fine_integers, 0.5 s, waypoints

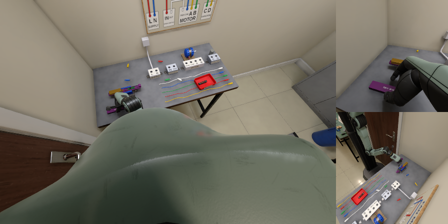R 493 224 840, -1 53 -85, 100 1 0, 23, tips 20 27 149, 20 86 150, 8 52 89, -13 48 80. Base. Camera 86 -16 1512, 38 -11 -92, -27 -96 0
49254,22357,83971,-18952,-19170,-5370,2336,1965,2668,14881,1997,8635,15036,840,5193,8889,-1311,4834,7956,0,0,0

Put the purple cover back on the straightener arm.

49179,23974,81853,-18849,-19242,-5374,2327,1949,2679,14881,1993,8618,15032,837,5201,8909,-1309,4834,7966,8,0,1
